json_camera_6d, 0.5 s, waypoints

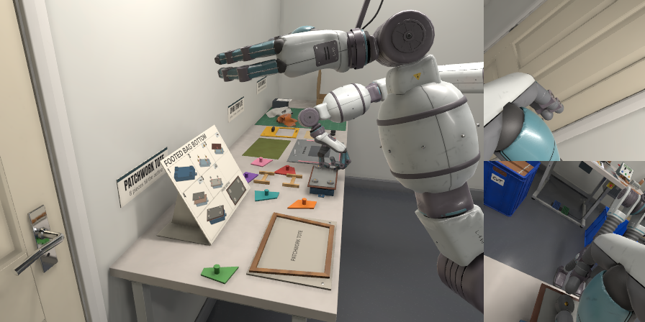R 393 36 1515, 1 94 35, 91 14 -40, 14, tips 24 34 133, 26 82 135, 8 54 93. L 19 -199 643, -73 -16 67, 65 -45 61, 119, tips 21 14 152, 30 -130 154, 6 -130 154. Base. Camera 636, -1 -93 -36
{"right": {"position": [0.393, 0.036, 1.515], "rotation": [0.424, -0.323, 0.846, 0.906, 0.143, -0.399], "gripper": 0.014, "thumb": [0.024, 0.034, 0.133], "index": [0.026, 0.082, 0.135], "middle": [0.008, 0.054, 0.093]}, "left": {"position": [0.019, -0.199, 0.643], "rotation": [-0.208, -0.878, -0.432, 0.653, -0.453, 0.607], "gripper": 0.119, "thumb": [0.021, 0.014, 0.152], "index": [0.030, -0.130, 0.154], "middle": [0.006, -0.130, 0.154]}, "base": [0.000, 0.000, 0.000]}

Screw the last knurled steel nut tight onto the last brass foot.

{"right": {"position": [0.393, 0.036, 1.516], "rotation": [0.403, -0.346, 0.847, 0.915, 0.135, -0.380], "gripper": 0.011, "thumb": [0.024, 0.037, 0.133], "index": [0.026, 0.079, 0.135], "middle": [0.008, 0.055, 0.092]}, "left": {"position": [0.019, -0.199, 0.643], "rotation": [-0.208, -0.878, -0.431, 0.654, -0.452, 0.607], "gripper": 0.119, "thumb": [0.021, 0.013, 0.152], "index": [0.030, -0.130, 0.154], "middle": [0.006, -0.130, 0.154]}, "base": [0.000, 0.000, 0.000]}
